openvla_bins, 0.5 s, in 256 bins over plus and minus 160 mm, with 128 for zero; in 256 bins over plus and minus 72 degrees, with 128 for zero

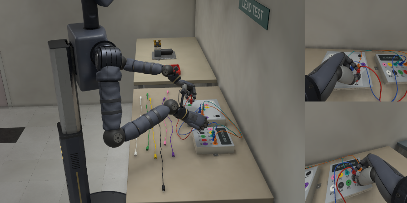R 251 117 1763, 36 43 83, 85 20 -48, 1, tips 13 35 124, 16 59 125, 6 44 67, -10 41 59, -22 40 54. L 223 -9 2035, 16 96 -24, -96 10 -24, 2, tips 14 -34 124, 16 -58 125, 7 -44 68, -10 -42 60, -22 -41 54. Base. Camera 1008, -2 -90 -43

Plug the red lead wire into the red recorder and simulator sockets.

134 161 143 128 131 129 0 128 127 128 128 129 129 128 128 127 128 129 127 128 129 127 133 160 144 128 127 128 0 128 128 128 128 128 128 128 128 126 128 127 126 128 128 127 128 128 128
